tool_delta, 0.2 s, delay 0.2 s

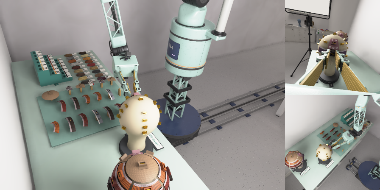R 6 574 776, 26 20 -95, -97 0 -26, 21. Camera 788, 5 59 81, 100 -8 0

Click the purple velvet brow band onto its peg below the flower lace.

R500500499500500500516
